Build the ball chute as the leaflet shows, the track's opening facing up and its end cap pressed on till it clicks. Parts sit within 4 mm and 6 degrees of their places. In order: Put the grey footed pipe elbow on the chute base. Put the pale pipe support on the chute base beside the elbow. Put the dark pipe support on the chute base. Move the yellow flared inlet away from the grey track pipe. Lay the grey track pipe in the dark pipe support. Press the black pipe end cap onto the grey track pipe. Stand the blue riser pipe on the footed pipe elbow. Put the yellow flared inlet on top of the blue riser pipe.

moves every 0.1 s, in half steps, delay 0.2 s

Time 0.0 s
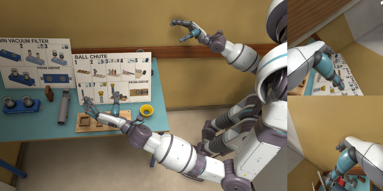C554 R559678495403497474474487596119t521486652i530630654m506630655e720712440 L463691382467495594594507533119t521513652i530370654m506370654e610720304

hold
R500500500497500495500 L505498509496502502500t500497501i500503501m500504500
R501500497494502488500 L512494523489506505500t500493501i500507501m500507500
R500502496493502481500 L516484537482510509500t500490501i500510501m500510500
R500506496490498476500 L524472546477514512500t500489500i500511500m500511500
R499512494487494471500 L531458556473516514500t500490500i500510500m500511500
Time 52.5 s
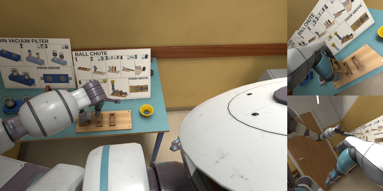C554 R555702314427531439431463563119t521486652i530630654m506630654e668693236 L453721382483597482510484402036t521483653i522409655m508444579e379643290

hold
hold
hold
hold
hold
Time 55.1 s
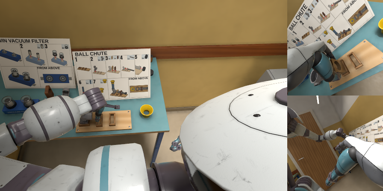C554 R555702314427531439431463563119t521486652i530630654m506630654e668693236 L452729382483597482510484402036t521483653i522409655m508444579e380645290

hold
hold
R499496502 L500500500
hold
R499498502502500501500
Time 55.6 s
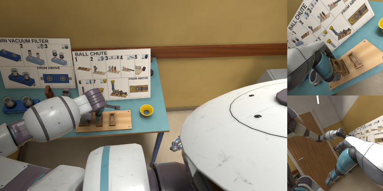C554 R555702314427531439431463563119t521486652i530630654m506630654e668693236 L452730382483597483510484402036t521483653i522410655m508444579e380645290

hold
R499496502
hold
hold
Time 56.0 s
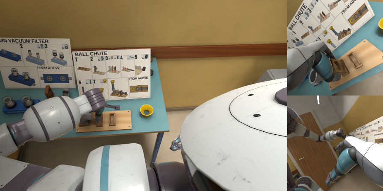C554 R555701314427531439431463562119t521486652i530630654m506630654e668693236 L452730382483597482510484402036t522483653i522409655m508444579e380645290

L500500500
Lt501486499i502515497
Lt500496500i500504500
Lt500501500i500499500
hold
Lt500501500i500499500
hold
Lt500503500i499497500
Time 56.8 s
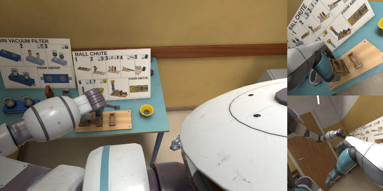C554 R555701315427531439431463562119t521486652i530630654m506630654e668693236 L452730382483597482510484402040t521485653i522407655m508444579e380645290

Lt500506500i499491499m500501505
Lt500507500i500489499m500502509
Lt500504500i500492499m500502509
Lt501500500m500500507
Lt500497500m500500505
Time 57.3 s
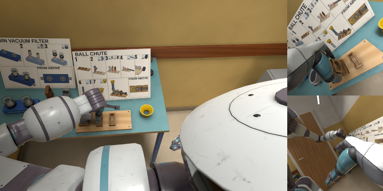C554 R555701315427531439431463562119t521486652i530630654m506630654e668693236 L452730382483597482510484402050t521492653i521397654m508446587e380645290

Lm500500504
Lt499497500m500500503
Lt500498500
hold
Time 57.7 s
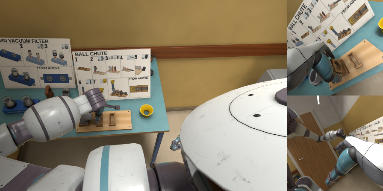C554 R555701315427531439431463562119t521486652i530630654m506630654e668693236 L452730382483597482510484402047t521488653i521396654m508446593e380645290

Li500501500
L502494501t500502500i500498500
L505472504t500505500i500495500
L506450507502500501500t500506500i500493500
L506434511
L498426514501498503500
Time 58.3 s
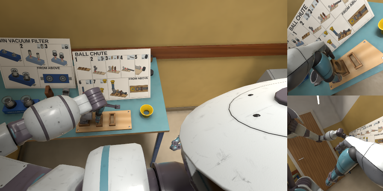C554 R554701315427531439431463562119t521486652i530630654m506630654e668693236 L453725383483597483510484402051t521491653i521393654m508446593e380643290

L469428523503498508500
L439438531503498512500
R500500500 L421454538502496514500
L414470542502496514500e491472496
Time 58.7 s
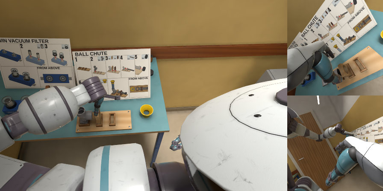C554 R555701315427531439431463562119t521486652i530630654m506630654e668693236 L449710387480597485512487402055t521494653i521390654m508446593e378638291

L412482543504498515500
L410488546504500515500
L412498547503500517500
L411506549505498518500
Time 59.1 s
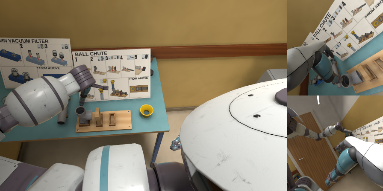C554 R555701315427531439431463562119t521486652i530630654m506630654e668693236 L430704396470594486515491402056t521494653i521390654m508446593e377634290

L414512553505498518500
L416518553503500517500
L418526552503500517500e507506519
L419532551505500518500
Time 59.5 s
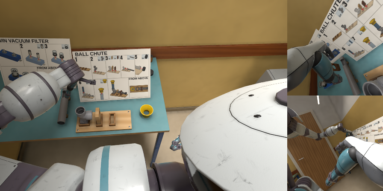C554 R555701315427531439431463562119t521486652i530630654m506630654e668693236 L411706408459590488517494402056t521494653i521390654m508446593e378635292

L428538546505502518500
L437544537502502514500
L447544524503502512500
L458540514502502510500
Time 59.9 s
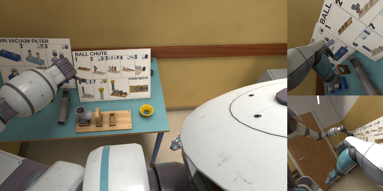C554 R555701315427531439431463562119t521486652i530630654m506630654e668693236 L393713418448585489517498401056t521494653i521390654m508446593e380638297

L471534506501502507500
L481526502
hold
hold
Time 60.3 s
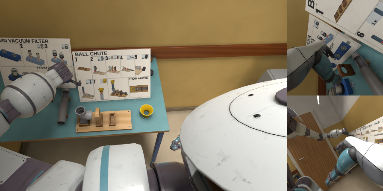C554 R555701315427531439431463562119t521486652i530630654m506630654e668693236 L385720421443582490516499401056t521494653i521390654m508446593e381641298

L500500500502500501500
hold
hold
hold
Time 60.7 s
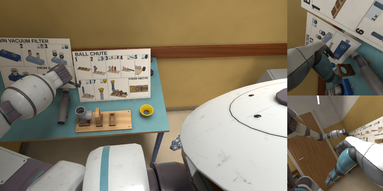C554 R555701315427531439431463562119t521486652i530630654m506630654e668693236 L384722421443582491516500401056t521494653i521390654m508446593e381641297

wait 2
L503502499
L503506499
L501506498
hold
